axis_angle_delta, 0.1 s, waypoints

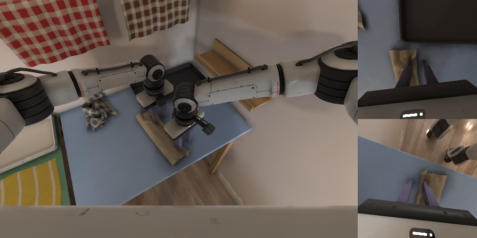R 412 -17 14, 0 1 -100, -64 76 1, 34. L 534 86 13, 2 2 -100, 63 -78 0, 35. Base. Head 0 56. Camera 141 0 575, 56 0 -83, 0 -100 0

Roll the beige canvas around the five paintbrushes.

right position: -0.3 0.6 0.7; rotation: -0.81 -0.58 0.00 2.5; gripper: 3.4
left position: -0.3 0.6 0.7; rotation: -0.58 -0.82 -0.02 2.2; gripper: 3.4
base: 0.0 0.0 0.0
head: -0.2 -0.2
